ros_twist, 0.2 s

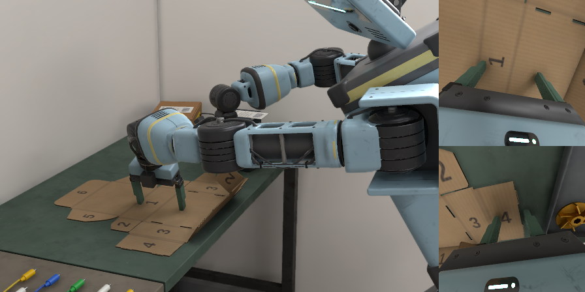R 585 -249 18, -1 8 -100, -2 -100 -8, 50. L 658 4 17, -1 -30 -95, -100 2 0, 105. Base. Camera -55 1475 680, 34 -89 -30, -94 -35 -1

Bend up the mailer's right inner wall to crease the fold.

right_twist: {linear: {x: -0.001, y: -0.003, z: -0.024}, angular: {x: 0.00, y: 0.00, z: 0.00}}
right_gripper: {position: 0.050}
left_twist: {linear: {x: 0.000, y: 0.000, z: 0.000}, angular: {x: 0.00, y: 0.00, z: 0.00}}
left_gripper: {position: 0.105}
cmd_vel: {linear: {x: 0.000, y: 0.000}, angular: {z: 0.00}}
